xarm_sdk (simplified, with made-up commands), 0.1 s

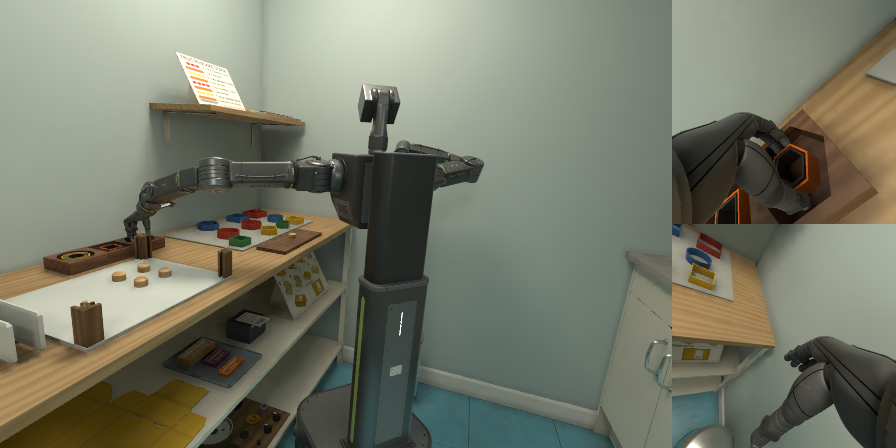R 406 -286 226, 0 0 -100, 100 0 0, 81, tips 13 -10 103, 18 89 104, 3 90 105, -11 90 102, -24 88 86. L 422 732 39, 0 1 -100, -74 -68 -1, 54, tips 11 -1 104, 20 -68 105, 5 -68 105, -9 -36 47, -18 -35 42. Base. Camera -983 678 406, 87 -45 -22, -45 -89 6
right.set_servo_cartesian([405.6, -286.4, 226.0, -179.9, 0.0, 90.0])
right.set_gripper_position(850)
right.move_thumb(12.5, -10.4, 103.3)
right.move_index(17.7, 89.0, 104.3)
right.move_middle(3.3, 89.6, 105.3)
right.move_ring(-10.5, 89.9, 102.2)
right.move_little(-23.7, 87.9, 85.8)
left.set_servo_cartesian([421.6, 732.0, 38.6, -179.5, 0.2, -47.4])
left.set_gripper_position(575)
left.move_thumb(11.1, -1.1, 104.2)
left.move_index(19.9, -68.3, 105.1)
left.move_middle(4.7, -68.0, 105.1)
left.move_ring(-8.8, -36.1, 46.7)
left.move_little(-17.9, -35.0, 42.2)
base.move(0.0, 0.0, 0.0)

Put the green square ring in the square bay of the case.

right.set_servo_cartesian([405.5, -286.2, 226.1, -179.9, -0.1, 90.0])
left.set_gripper_position(555)
left.move_thumb(11.1, -2.8, 104.9)
left.move_index(20.0, -68.1, 105.1)
left.move_middle(4.7, -67.9, 105.5)
left.move_ring(-9.0, -36.3, 46.4)
left.move_little(-18.0, -34.9, 42.3)
